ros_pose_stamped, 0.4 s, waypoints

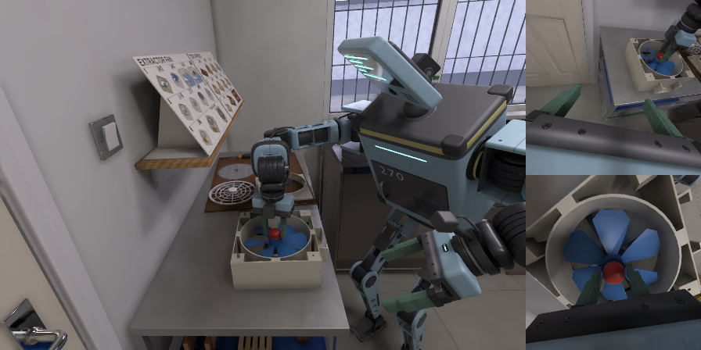R 572 -100 105, -1 1 -100, -64 77 1, 44. L 550 258 219, 47 -61 -64, -79 -61 1, 110. Base. Camera 910 456 606, -44 -79 -43, -86 51 -6
right_pose: {position: {x: 0.5716, y: -0.1001, z: 0.1046}, orientation: {x: 0.339, y: -0.941, z: -0.004, w: 0.002}}
right_gripper: {position: 0.0438}
left_pose: {position: {x: 0.5504, y: 0.2585, z: 0.2193}, orientation: {x: 0.814, y: -0.396, z: 0.380, w: 0.189}}
left_gripper: {position: 0.1100}
base: {forward: 0.0000, left: 0.0000, turn_left: 0.000}

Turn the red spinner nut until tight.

right_pose: {position: {x: 0.5717, y: -0.1001, z: 0.1047}, orientation: {x: 0.346, y: -0.938, z: -0.004, w: 0.002}}
right_gripper: {position: 0.0298}
left_pose: {position: {x: 0.5502, y: 0.2587, z: 0.2194}, orientation: {x: 0.814, y: -0.396, z: 0.380, w: 0.190}}
base: {forward: 0.0000, left: 0.0002, turn_left: 0.000}
